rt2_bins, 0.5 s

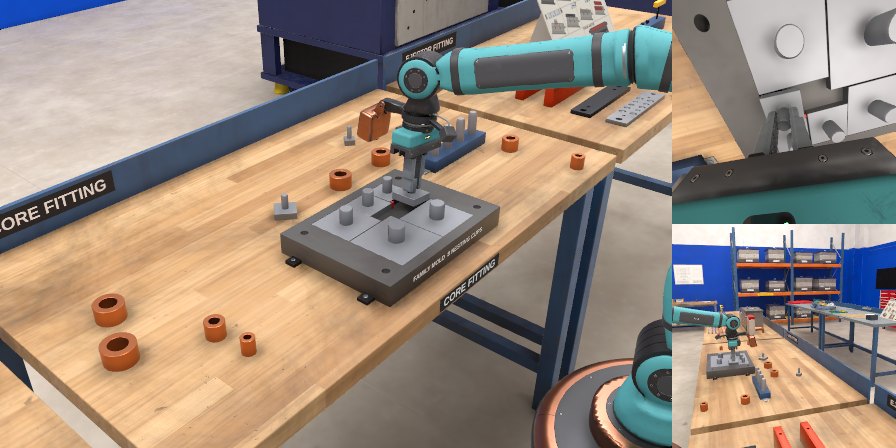R 587 172 941, 0 12 -99, 2 99 12, 17. Camera -150 1231 1619, 57 -64 -51, -75 -66 -2

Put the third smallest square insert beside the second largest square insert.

0 127 129 121 111 127 128 255
